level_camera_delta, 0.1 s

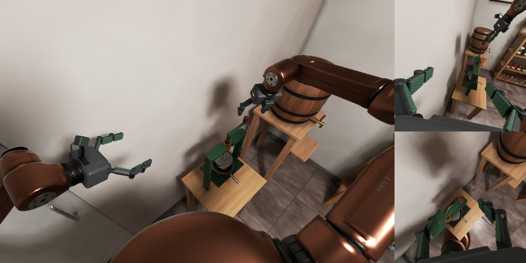R 253 558 590, -5 94 35, 99 0 13, 100. L -208 489 336, 53 47 70, 76 11 -65, 138. Camera 1863, 0 77 64, 100 0 0

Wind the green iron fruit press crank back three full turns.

R499510505499502499500 L501500499500500500500
